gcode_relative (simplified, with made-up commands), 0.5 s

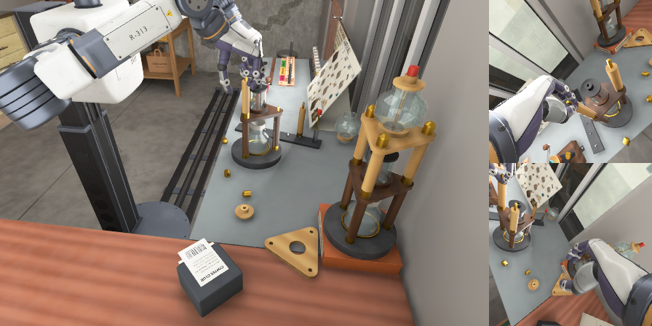R 545 -270 425, 1 1 -100, 82 57 1, 45, tips 15 17 124, 24 77 126, 7 76 126, -10 40 66, -22 39 59. L 520 104 345, 3 -1 -100, -96 26 -3, 0, tips 16 -44 122, 24 -54 125, 6 -53 123, -10 -42 56, -22 -41 51. Base. Camera 648 -932 710, -11 78 -61, 99 14 0

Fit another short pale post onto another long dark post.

T1 G91 G1 X0.0 Y0.0 Z0.0 A0.0 B0.0 C0.0 S44.4
T2 G91 G1 X-2.5 Y-0.8 Z14.7
